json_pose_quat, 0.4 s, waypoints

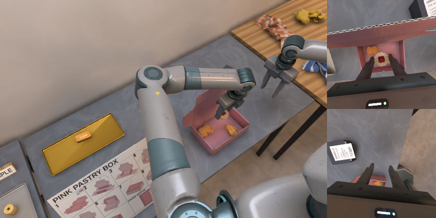R 614 -290 183, 0 0 -100, -90 -43 0, 56. L 552 -51 154, 12 7 -99, 43 -90 -1, 55. Base. Camera 21 293 1057, 55 -8 -83, -17 -98 -2
{"right": {"position": [0.614, -0.290, 0.183], "rotation": [0.000, 0.844, -0.536, 0.001], "gripper": 0.056}, "left": {"position": [0.552, -0.051, 0.154], "rotation": [0.021, -0.974, -0.218, -0.064], "gripper": 0.055}, "base": [0.000, 0.000, 0.000]}

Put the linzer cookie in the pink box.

{"right": {"position": [0.614, -0.290, 0.182], "rotation": [0.001, 0.844, -0.536, 0.001]}, "left": {"position": [0.588, -0.072, 0.092], "rotation": [0.016, -0.974, -0.217, -0.069], "gripper": 0.054}}
